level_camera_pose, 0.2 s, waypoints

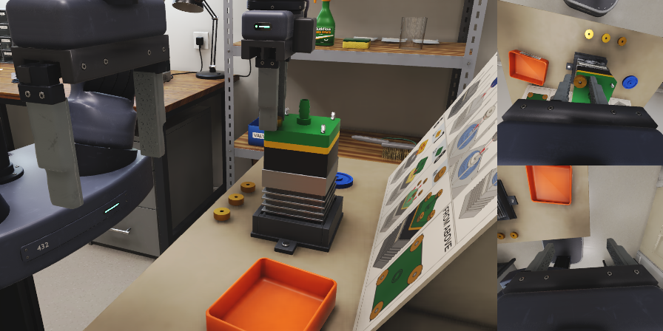R -105 124 320, 0 100 0, -36 0 -93, 96. L 29 139 515, -1 100 0, 27 0 96, 33. Camera 301, 0 37 93, 100 0 0
R474531330500600500464500407096 L507535379499600500527500596033

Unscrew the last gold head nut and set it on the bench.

L507535379500600500527500596000
